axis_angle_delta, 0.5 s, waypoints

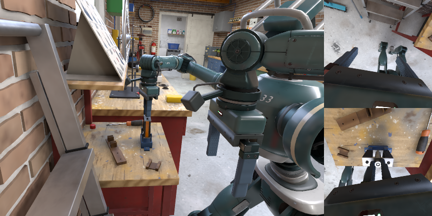R 426 -242 146, 0 0 -100, 25 -97 0, 17. L 320 266 227, 0 0 -100, 0 -100 0, 110. Base. Camera 493 573 444, -15 -94 -32, -99 13 6

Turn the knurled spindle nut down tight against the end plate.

right position: 0.0 0.0 0.0; rotation: 0.00 0.00 -1.00 67.1; gripper: 0.0
left position: 0.0 0.0 0.0
base: 0.0 0.0 0.0
